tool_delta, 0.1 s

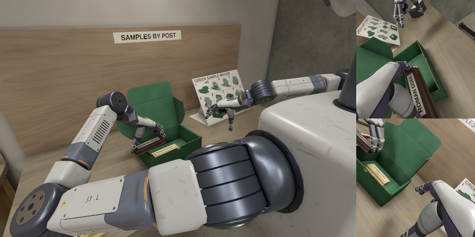R 166 360 703, -24 96 16, -77 -28 57, 96, tips 15 -12 123, 23 106 124, 6 107 125, -10 40 66, -21 39 60. L -133 384 585, 0 100 0, -75 0 -66, 96, tips 15 24 117, 21 -117 118, 5 -117 120, -12 -110 120, -28 -105 102. Base. Camera 508, -2 43 90, 100 5 0

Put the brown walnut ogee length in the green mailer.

R500500500500500500500t500501500i500501499m499501500r500500500l500500500 L500441503501499509500t499480506i499518506m500511503r500500500l499498498 B500500500
